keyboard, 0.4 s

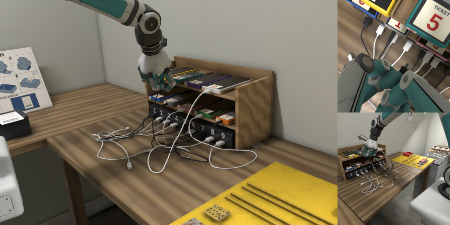R -51 300 1056, 7 92 38, 27 35 -90, 8, tips 0 -4 133, -21 7 90, 10 14 131, 14 1 115, 9 -9 116. Base. Camera 459, -2 34 94, 100 7 0

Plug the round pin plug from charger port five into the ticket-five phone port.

> d3 r1 e2 j1 x8
